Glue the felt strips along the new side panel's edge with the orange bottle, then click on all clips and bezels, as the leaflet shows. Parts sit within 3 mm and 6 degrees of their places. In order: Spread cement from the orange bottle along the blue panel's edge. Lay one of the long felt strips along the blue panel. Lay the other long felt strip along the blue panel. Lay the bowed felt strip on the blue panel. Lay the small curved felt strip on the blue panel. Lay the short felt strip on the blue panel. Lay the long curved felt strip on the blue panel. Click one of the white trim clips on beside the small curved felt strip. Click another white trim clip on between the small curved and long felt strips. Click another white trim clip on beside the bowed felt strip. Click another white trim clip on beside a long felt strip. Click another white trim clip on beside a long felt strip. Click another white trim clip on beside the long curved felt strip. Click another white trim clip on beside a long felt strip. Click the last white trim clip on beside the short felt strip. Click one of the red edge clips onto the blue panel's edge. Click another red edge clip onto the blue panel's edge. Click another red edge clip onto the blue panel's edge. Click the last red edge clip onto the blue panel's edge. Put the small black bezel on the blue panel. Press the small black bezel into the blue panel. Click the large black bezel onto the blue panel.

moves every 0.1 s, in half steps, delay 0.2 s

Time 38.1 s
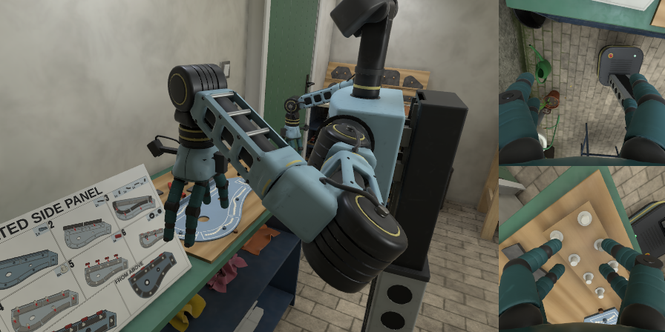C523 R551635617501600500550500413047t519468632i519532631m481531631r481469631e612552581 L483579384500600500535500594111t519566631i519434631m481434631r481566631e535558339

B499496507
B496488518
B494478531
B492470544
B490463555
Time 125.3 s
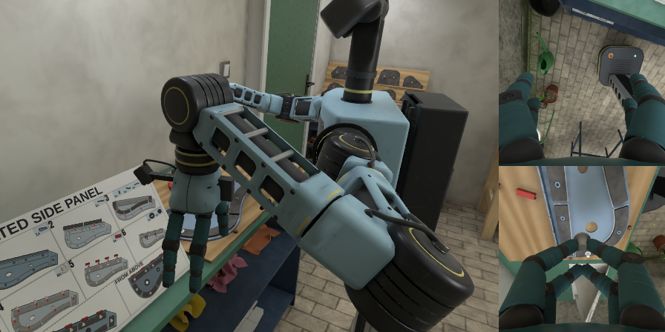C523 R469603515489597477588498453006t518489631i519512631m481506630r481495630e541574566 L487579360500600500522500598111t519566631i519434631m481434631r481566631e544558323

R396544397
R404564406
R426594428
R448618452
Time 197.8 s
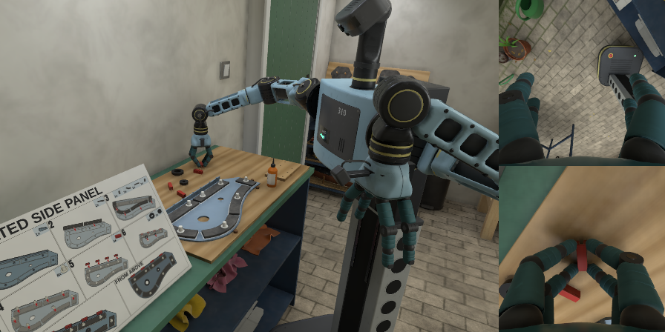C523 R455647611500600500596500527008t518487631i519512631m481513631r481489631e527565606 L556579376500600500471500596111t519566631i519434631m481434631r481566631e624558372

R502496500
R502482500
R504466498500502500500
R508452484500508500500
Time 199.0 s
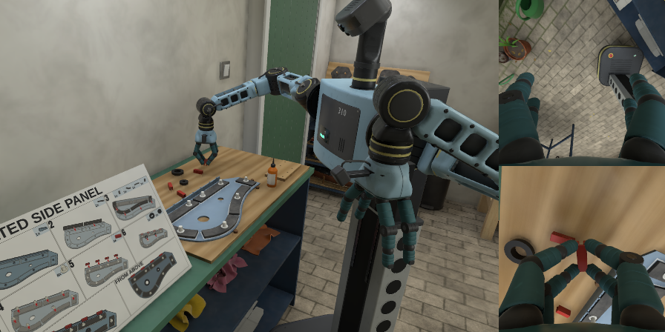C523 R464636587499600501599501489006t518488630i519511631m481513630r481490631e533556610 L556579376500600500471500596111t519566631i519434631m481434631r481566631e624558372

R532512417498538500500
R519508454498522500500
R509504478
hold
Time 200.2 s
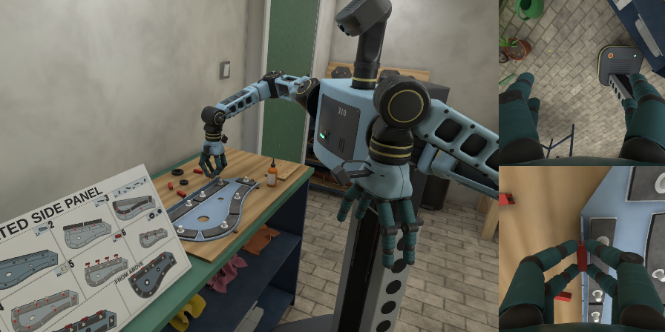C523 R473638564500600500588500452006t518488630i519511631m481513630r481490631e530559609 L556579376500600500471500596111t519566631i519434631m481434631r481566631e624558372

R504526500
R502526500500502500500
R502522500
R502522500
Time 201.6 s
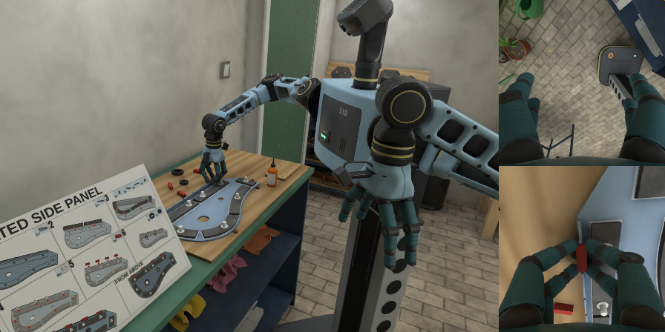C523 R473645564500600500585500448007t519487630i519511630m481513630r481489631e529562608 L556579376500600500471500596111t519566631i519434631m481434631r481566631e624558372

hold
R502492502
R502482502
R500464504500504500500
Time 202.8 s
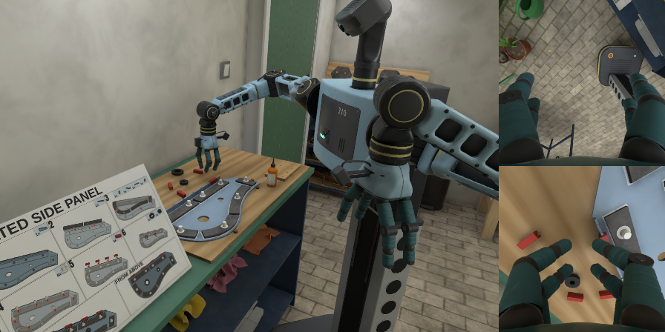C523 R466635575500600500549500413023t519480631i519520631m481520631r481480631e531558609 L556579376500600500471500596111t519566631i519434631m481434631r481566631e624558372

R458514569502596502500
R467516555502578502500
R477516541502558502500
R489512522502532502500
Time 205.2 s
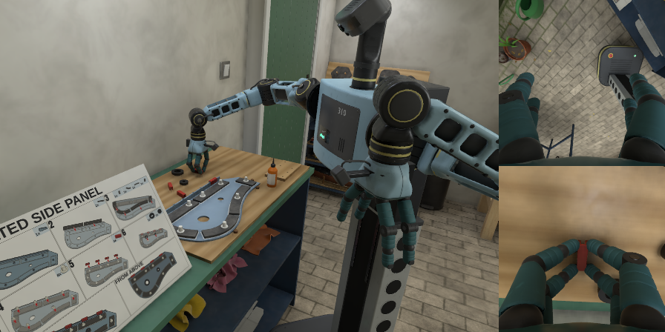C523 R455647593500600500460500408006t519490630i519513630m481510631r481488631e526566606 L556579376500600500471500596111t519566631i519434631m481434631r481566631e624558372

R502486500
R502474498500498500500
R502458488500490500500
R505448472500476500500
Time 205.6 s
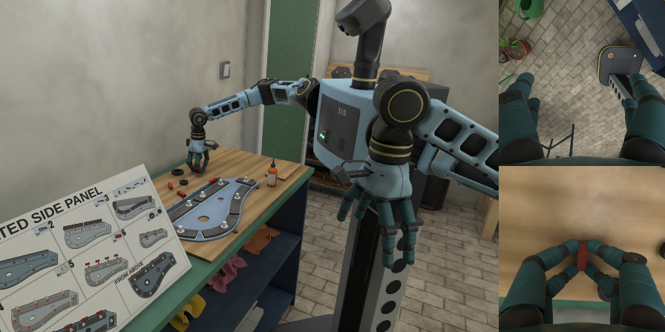C523 R455646593500600500460500408006t519490630i519513630m481510631r481488630e526566606 L556579376500600500471500596111t519566631i519434631m481434631r481566631e624558372

R509452438500448500500
R512462404500420500500
R513476380500402500500
R515486372500394498500e472520483
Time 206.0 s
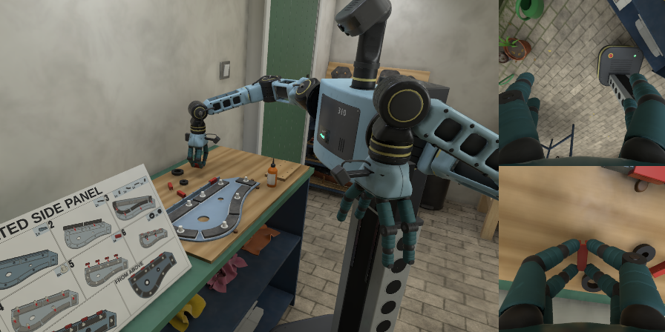C523 R456638586499600500479500402006t519490630i519513630m481510631r481488630e527563607 L556579376500600500471500596111t519566631i519434631m481434631r481566631e624558372

R515492370498392498500
R517494370498392498500
R517500376498396500500
R515504386498404500500t499517491
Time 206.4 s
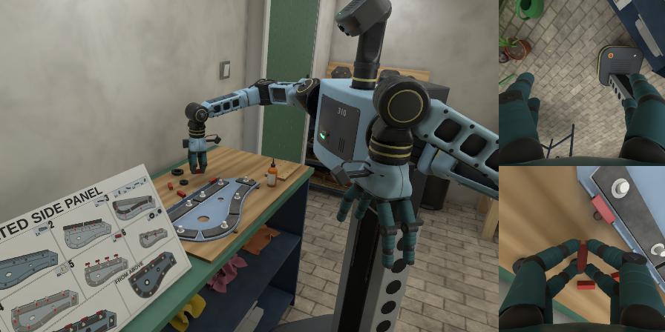C523 R458636564500600500542500409006t519490630i519513630m481510631r481488630e523566604 L556579376500600500471500596111t519566631i519434631m481434631r481566631e624558372

R512508408500424500500
R508510432500444500500
R505508462500468500500
hold
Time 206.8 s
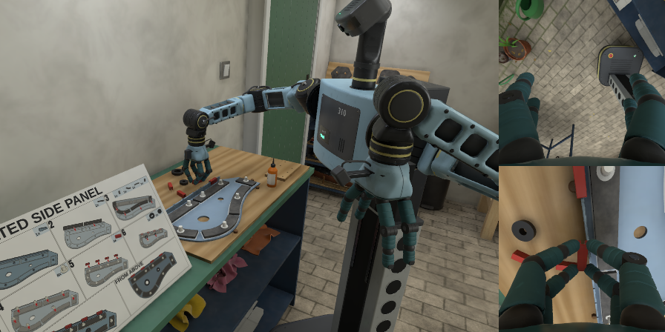C523 R460637545500600500583500445006t518490630i519513630m481510631r481488630e516573598 L556579376500600500471500596111t519566631i519434631m481434631r481566631e624558372

hold
R502500502498500500500
hold
hold
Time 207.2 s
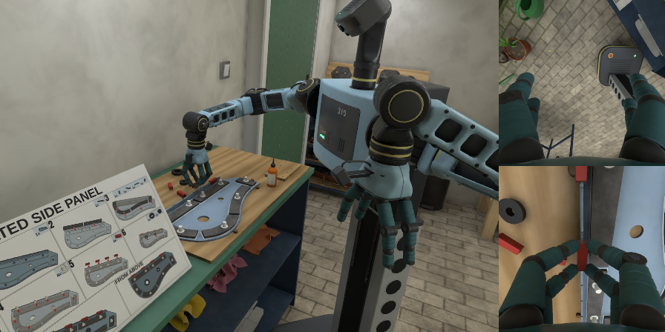C523 R461638541500600500589500453006t518490630i519513630m481510631r481488630e513575595 L556579376500600500471500596111t519566631i519434631m481434631r481566631e624558372

hold
hold
hold
R502498504
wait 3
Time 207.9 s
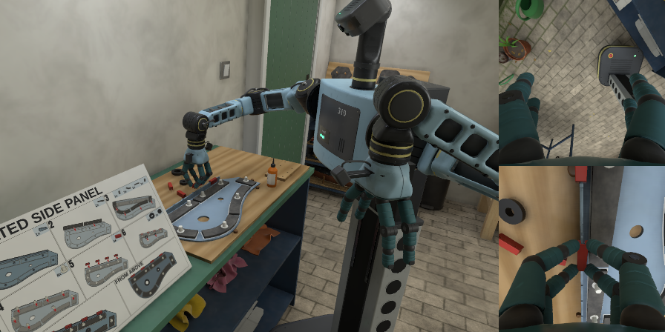C523 R461638541501600500588499453006t518490630i519513630m481510631r481488630e514575596 L556579376500600500471500596111t519566631i519434631m481434631r481566631e624558372

R500506500500496502500
R500512498500494502500
R500522498500492502500
R502526498500494500500
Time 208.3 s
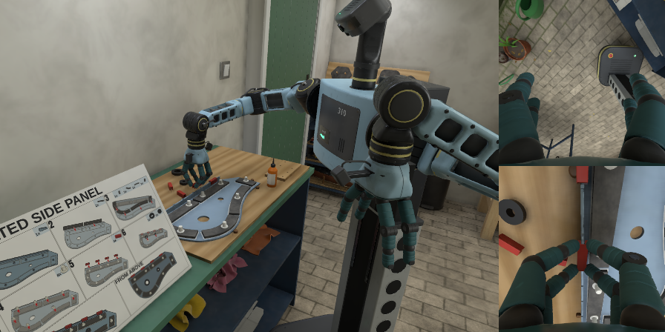C523 R460638541500600500589500454006t518490630i519513630m481510631r481488630e514575596 L556579376500600500471500596111t519566631i519434631m481434631r481566631e624558372

R502528500500496500500
R502526502t500517492
R502524502
R502522502
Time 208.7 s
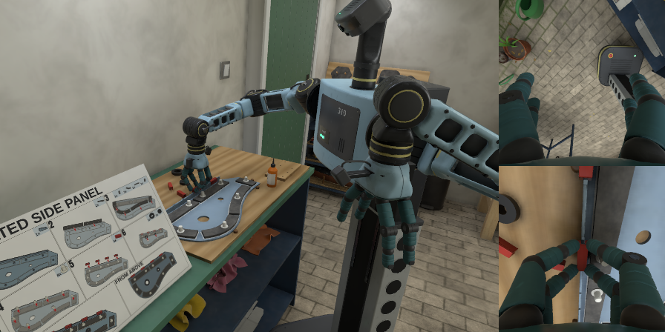C523 R460643541500600500590500457006t518490630i519513630m481510631r481488630e514576595 L556579376500600500471500596111t519566631i519434631m481434631r481566631e624558372

R502520500
R502522500
hold
R500520502t500519490r500528483
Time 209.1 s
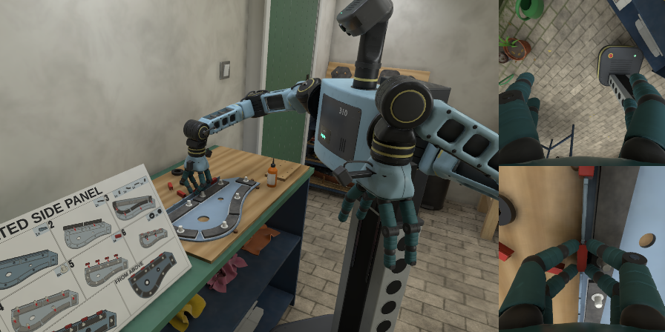C523 R460645541499600500591501458006t519490630i519512630m481510630r481488630e514577595 L557579376500600500471500596111t519566631i519434631m481434631r481566631e624558372

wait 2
R500514502t500514493i500479489m500478488r500522489
R500508502t500505498i500492497m500492497r500508497
R500506500t500499500i500501500m500501500r500499500
R500502500t500497500i500503500m500503500r500497500
hold
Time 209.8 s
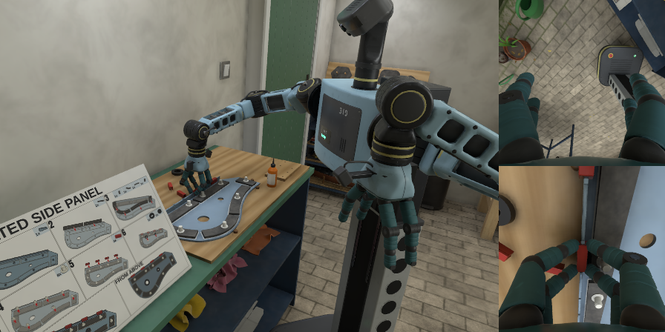C523 R460645541499600500591500458007t519490630i519513630m481511630r481487630e514577595 L557579376500600500471500596111t519566631i519434631m481434631r481566631e624558372

R502498502
R502490502
R500480502r500501500
R494460504500492500500
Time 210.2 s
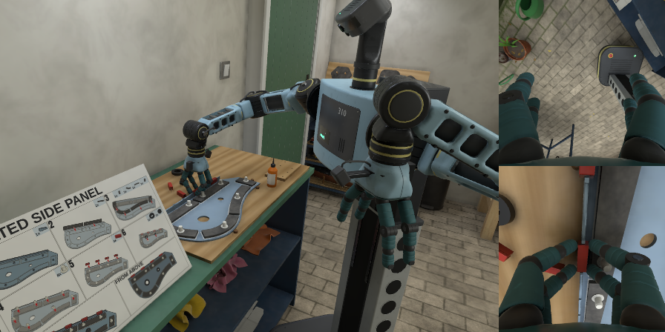C523 R460645541500600500591500458012t519487630i519516630m481513630r481485630e514577595 L556579376500600500471500596111t519566631i519434631m481434631r481566631e624558372

R480448512500480500500t500495500i500504500m500506500r500497500
R449454529500452500500t500494501i500504501r500495501
R415472546500424500500t500494501
R393494558500404500500
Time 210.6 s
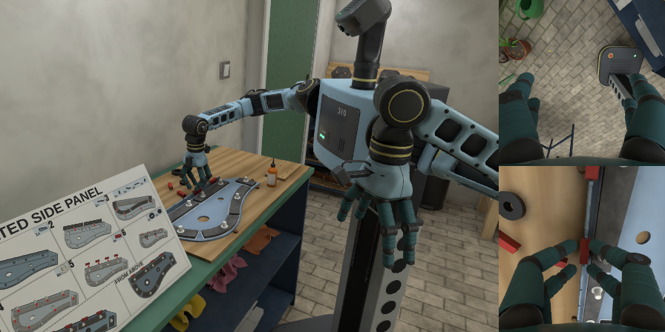C523 R459639542500600500592500462014t519486630i519517630m481515630r481485630e513575595 L556579376500600500471500596111t519566631i519434631m481434631r481566631e624558372

R389510561500400502500m500502501
R407518552500416502500r500499500
R433518538502438504500r500499500
R464512521502464504500i500501500
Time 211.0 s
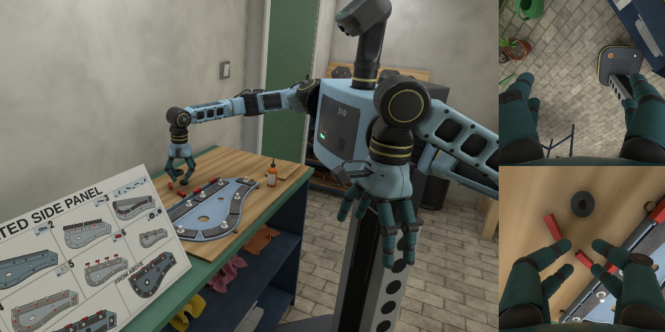C523 R442637550501600499599499512023t519480631i519520631m481520631r481481631e508576590 L556579376500600500471500596111t519566631i519434631m481434631r481566631e624558372

R486506510
hold
hold
hold
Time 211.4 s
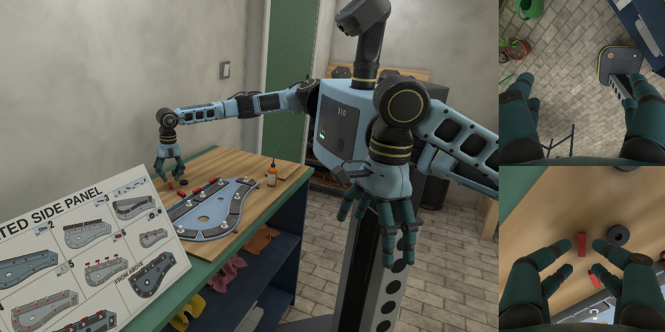C523 R433639555501600499592500539024t519480631i519520631m481521631r481480631e504577584 L556579376500600500471500596111t519566631i519434631m481434631r481566631e624558372

R500514500
R500528502500502500500
R500540502500504500500
R500542502t500504500i500496500m500494499r500505500
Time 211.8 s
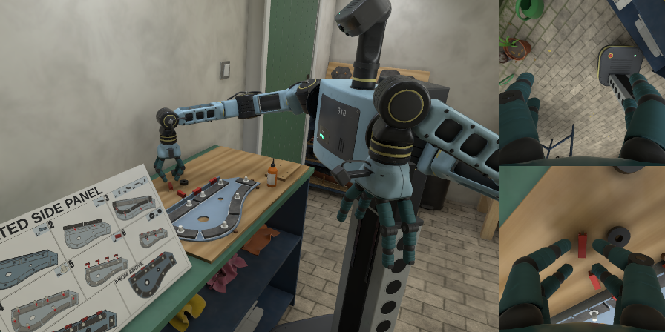C523 R433640555500600500592500539024t519480631i519521631m481521631r481480631e504577584 L556579376500600500471500596111t519566631i519434631m481434631r481566631e624558372

R502532502
Rt500504500i500496500m500494500
R502504502t500504500i500496500m500495500r500505500
Rt500504500i500496500m500496500r500505500
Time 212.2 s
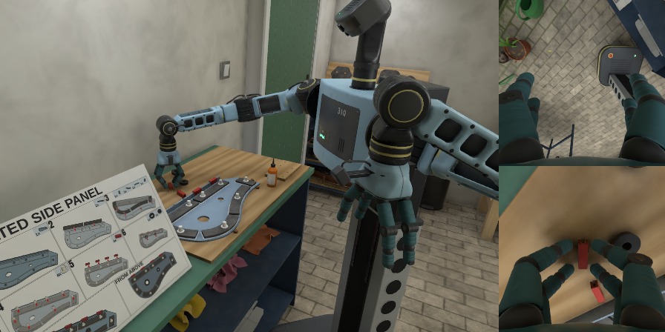C523 R433647556500600500593500538019t519483631i519518631m481517631r481483631e504579583 L556579376500600500471500596111t519566631i519434631m481434631r481566631e624558372

Rt500504500i500496500m500495500r500505500
Rt500504500i500496500m500499500r500501500
R502500500t499500500i500499500m500499499r500502499
Rt500507497i500488495m500487494r500513494
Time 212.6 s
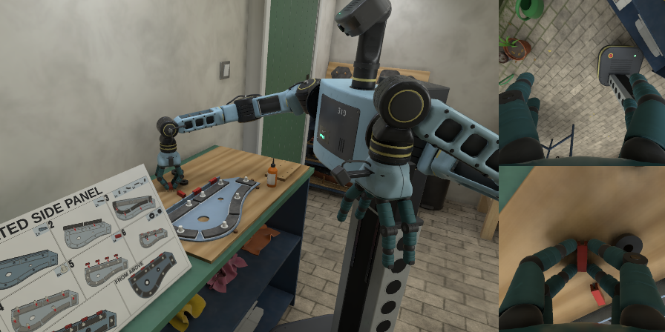C523 R433647556500600500593500538010t519488631i519514631m481513632r481487632e504579583 L556579376500600500471500596111t519566631i519434631m481434631r481566631e624558372

Rt500514492i500477488m500475487r500525487
Rt500520490i500470483m500469482r500531482
Ri500472483
R500494500t500518491
R500482500i500472483r500529483
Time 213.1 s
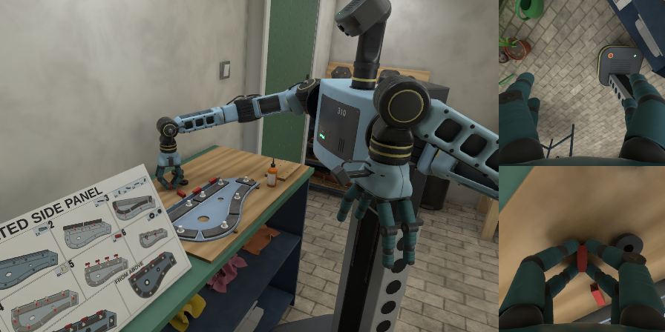C523 R433648556500600500593500538006t519489630i519512630m481512631r481489630e504579583 L556579376500600500471500596111t519566631i519434631m481434631r481566631e624558372

R502468498500498500500
R504454486500486500500
R503450468500466500500
R505458442500436500500
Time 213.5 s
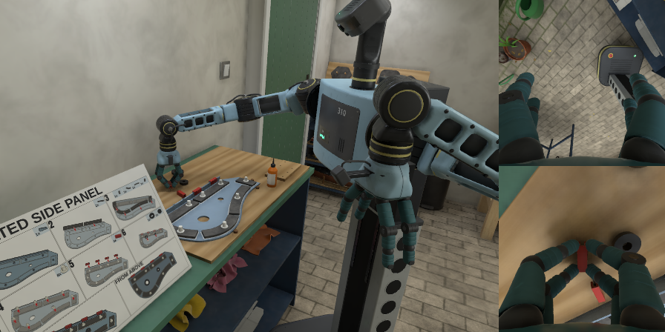C523 R433645555500600500593500538006t519489630i519512630m481512631r481489630e504579583 L556579376500600500471500596111t519566631i519434631m481434631r481566631e624558372

R504470418500412500500
R506482404500398500500
R506488400500394500500
R506492400500392500500
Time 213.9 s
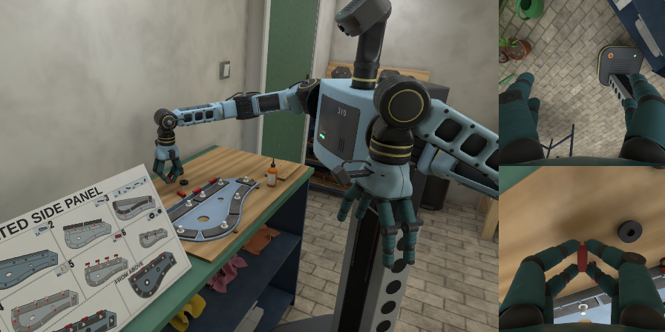C523 R433638547500600500576500566006t519490630i519512630m481512631r481489630e502577581 L556579376500600500471500596111t519566631i519434631m481434631r481566631e624558372

R506492400500390500500
R506494402498392500500
R506496404498394500500
R506498402498394500500
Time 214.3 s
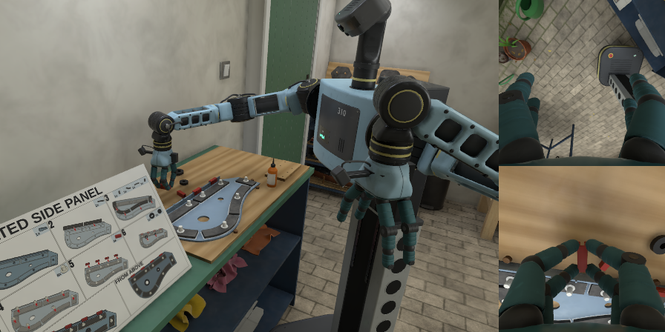C523 R434636529500600500520500598006t519490630i519512630m481512631r481489630e497577572 L556579376500600500471500596111t519566631i519434631m481434631r481566631e624558372

R506500400500392500500
R506502398500392500500
R506506404498396500500
R506508422498414500500
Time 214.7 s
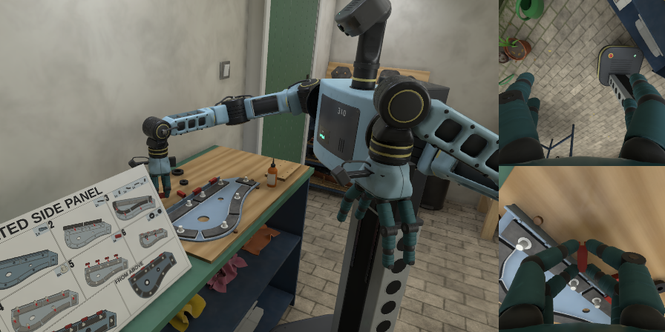C523 R435636511500600500456500590006t519490630i519512630m481512631r481489630e493577561 L556579376500600500471500596111t519566631i519434631m481434631r481566631e624558372

R505508444498436502500
R503506470500464502500
hold
hold
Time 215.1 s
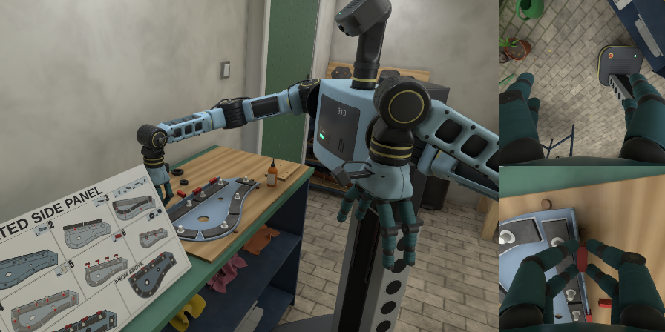C523 R435637496501600500415500553006t519490630i519512630m481512631r481489630e491576549 L556579376500600500471500596111t519566631i519434631m481434631r481566631e624558372

R502498502498500500500
hold
R502500502
R502510504
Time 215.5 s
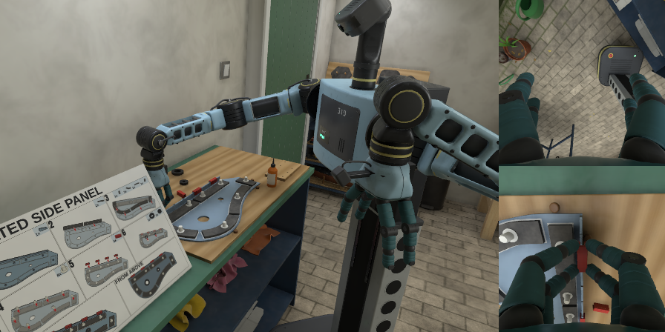C523 R435638495500600500412500547006t519490630i519512630m481512631r481489630e491576547 L556579376500600500471500596111t519566631i519434631m481434631r481566631e624558372

R504518504
R504524504
R504524502
R504524502
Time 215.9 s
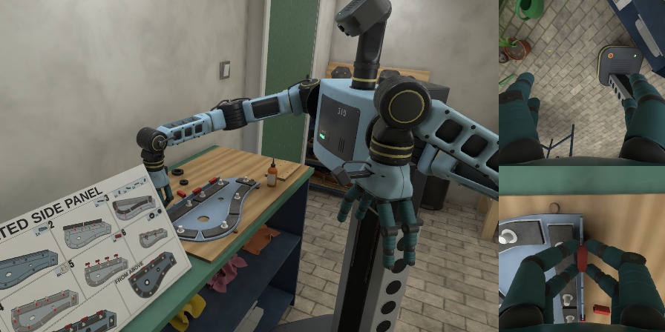C523 R436639495500600500412500547006t519490630i519512630m481512631r481489630e491577547 L556579376500600500471500596111t519566631i519434631m481434631r481566631e624558372

R504522502
R502522502
R502520502
R502518502
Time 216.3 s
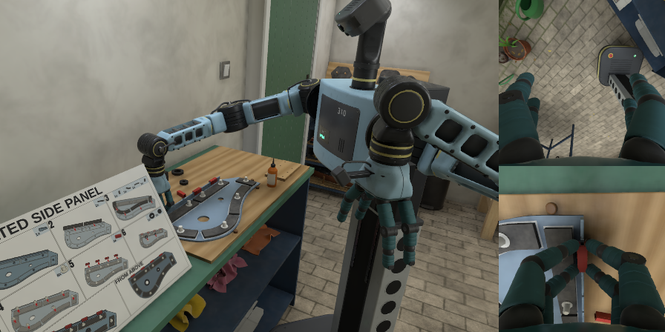C523 R436644495500600500412500547006t519490630i519512630m481512631r481489630e492578547 L556579376500600500471500596111t519566631i519434631m481434631r481566631e624558372

R502520502
R502520502
hold
hold
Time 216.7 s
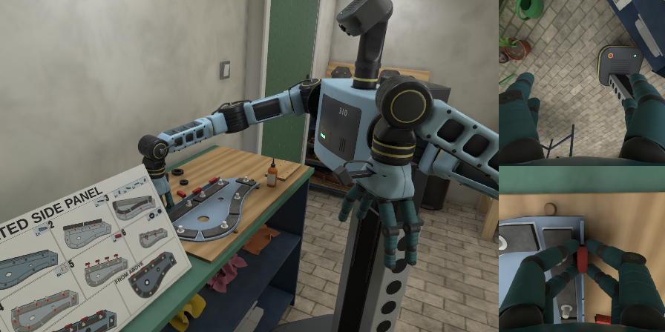C523 R436645495500600500412500547006t519490630i519512630m481512631r481489630e492579546 L557579376500600500471500596111t519566631i519434631m481434631r481566631e624558372

hold
R502512504t500509496i500485493m500484493r500515493
R502508504t500499500i500499500m500499500r500499500
R502504504t500498500i500502500m500502500r500498500
R502502504t500497500i500502500m500503500r500497500
R502498504r500498500
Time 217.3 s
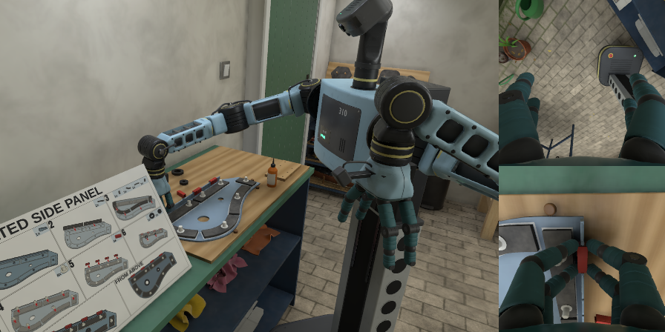C523 R436645495500600500412500547008t519488630i519513630m481513631r481488630e492579546 L556579376500600500471500596111t519566631i519434631m481434631r481566631e624558372

R502496502t500499500
R502488502
R502478504500498502500
R504458516502492502500
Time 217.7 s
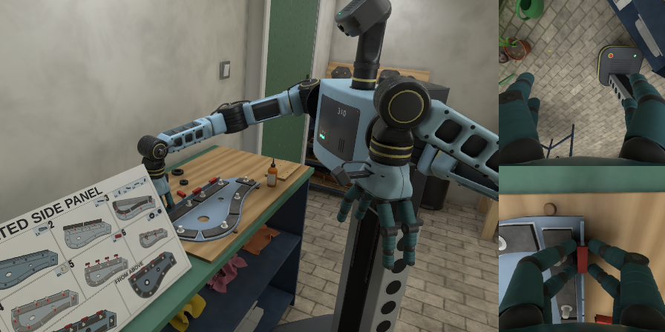C523 R436645495500600500412500547012t519486630i519515630m481515631r481486630e492579546 L556579376500600500471500596111t519566631i519434631m481434631r481566631e624558372

R509444534504480504500t500496500i500504500m500504500r500495500
R514448574512454506500t500495501r500494501
R521464614522426507500t500495501i500504501m500504500
R527484645530406507500t500497501i500503501r500497501
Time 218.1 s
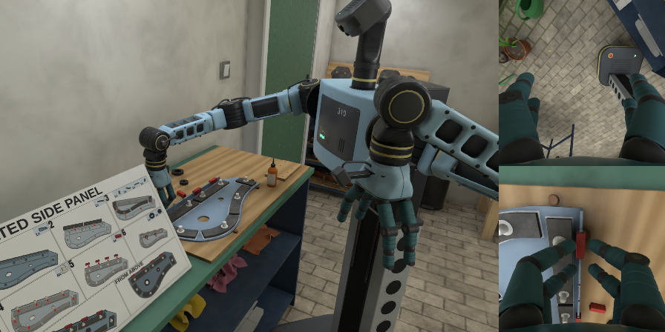C523 R436637498498600501409498541016t519484630i519517630m481517631r481484630e491576550 L556579376500600500471500596111t519566631i519434631m481434631r481566631e624558372

R530496657536398503500r500498500
R530506657538400499500t500499500
R529512647538406495500t500499500r500499500
R525516619532426495500
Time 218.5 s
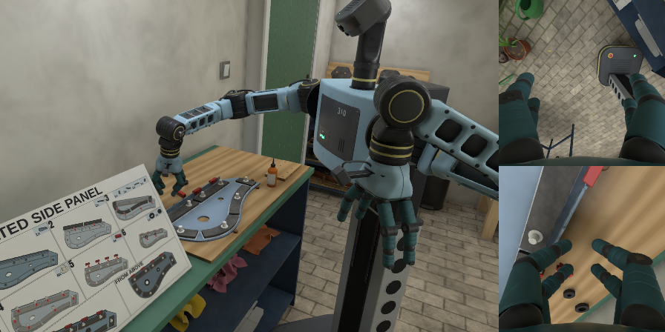C523 R440634522488598516402490486023t519481631i519520631m481520631r481480631e495572570 L556579376500600500471500596111t519566631i519434631m481434631r481566631e624558372

R518516586526446495500
R509512548516470496500
hold
hold
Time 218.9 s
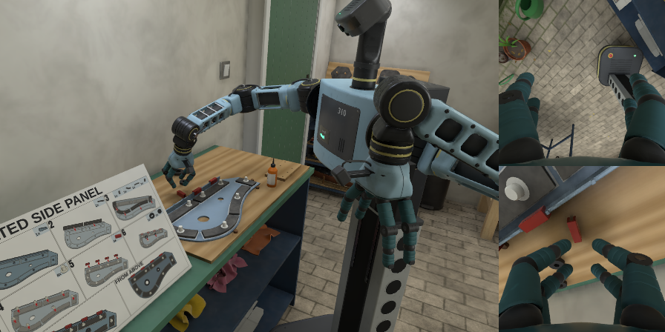C523 R444637542480594527417498445024t519480631i519520631m481520631r481480631e502569585 L556579376500600500471500596111t519566631i519434631m481434631r481566631e624558372

hold
hold
R504514502500494502500
R504528502500488502500
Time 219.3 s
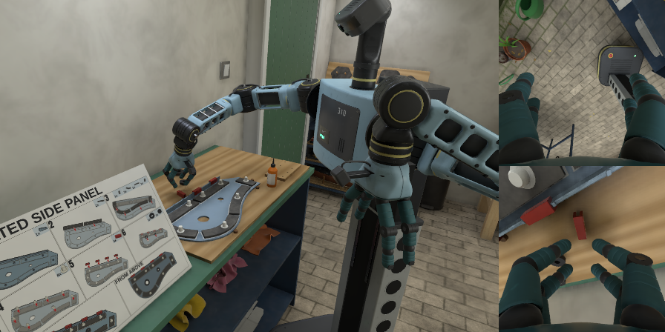C523 R444637543481594528418501442024t519480631i519520631m481520631r481480631e502569585 L556579376500600500471500596111t519566631i519434631m481434631r481566631e624558372

R504540502500488502500
R502542502498492500500t500504500i500495500m500496500r500505500
R502532500498496500500
R502518502t500504500i500495500m500496500r500505500
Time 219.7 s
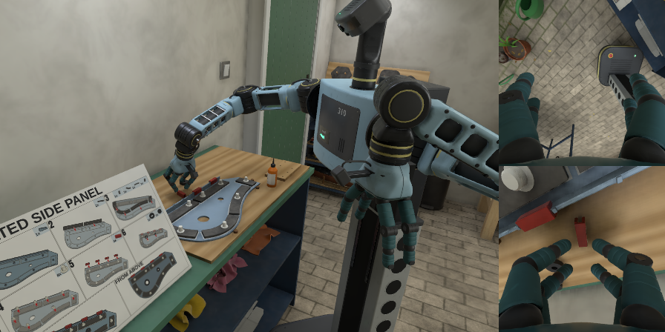C523 R444642543479594527422500438024t519480631i519520631m481520631r481480631e503570586 L556579376500600500471500596111t519566631i519434631m481434631r481566631e624558372

R502506500t500504500i500495500m500496500r500505500
Rt500504500i500495500m500496500r500505500
Rt500504500i500495500m500496500r500505500
Rt500502500i500497500m500496500r500505500
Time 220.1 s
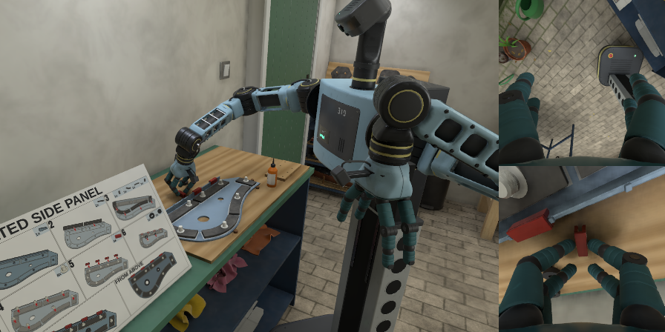C523 R444646543478594526423500437012t519485631i519514631m481515631r481486631e503572585 L556579376500600500471500596111t519566631i519434631m481434631r481566631e624558372

Rt500499500i500500499m500496500r500505500
Ri500500499m500496500r500505500
Rm500496500r500505500
Rm500496500
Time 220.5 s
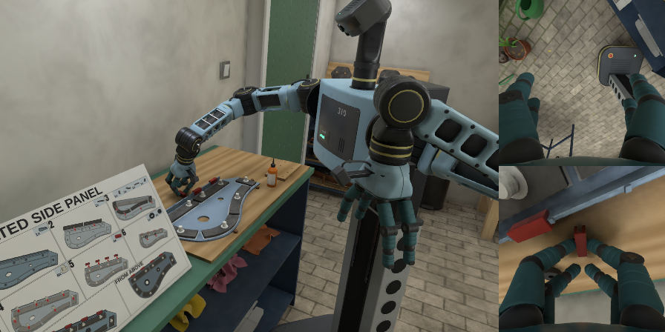C523 R444646543478594526423500437011t519486631i519513632m481511631r481491631e503572585 L556579376500600500471500596111t519566631i519434631m481434631r481566631e624558372

Rm500496500
R502498502t500501499i500498499m500499499r500502499
R502490502t500509497i500487495m500488494r500513493
R502478500500502500500t500517493i500476488m500477487r500524486
